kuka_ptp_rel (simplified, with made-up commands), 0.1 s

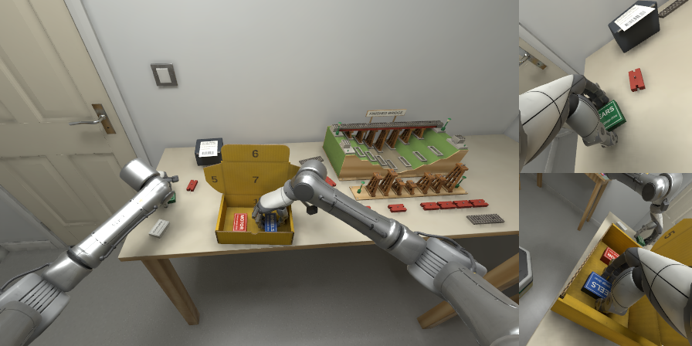R joints 39 33 -44 106 69 -73 -28, 571 -48 872, 0 0 -100, 4 100 0, 38, tips 14 22 134, 25 76 136, 6 76 135, -11 76 131. L joints 30 38 -30 94 19 -76 52, 708 335 869, 0 0 -100, -96 -27 0, 65, tips 12 -10 134, 25 -92 136, 7 -91 136, -11 -92 132. Torso joints 773. Base. Camera 140 -1 1479, 75 -2 -66, -2 -100 0

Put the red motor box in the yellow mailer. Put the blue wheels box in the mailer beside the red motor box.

R: SET_index({index_x 0.1, index_y 0.9, index_z 0.2})
R: SET_ring({ring_x 0.0, ring_y 1.1, ring_z 0.1})
L: GRIP(45.8)
L: SET_thumb({thumb_x 0.5, thumb_y -3.5, thumb_z 0.0})
L: SET_index({index_x 0.0, index_y 3.5, index_z -0.5})
L: SET_middle({middle_x 0.0, middle_y 3.6, middle_z -0.5})
L: SET_ring({ring_x 0.0, ring_y 3.6, ring_z 0.0})
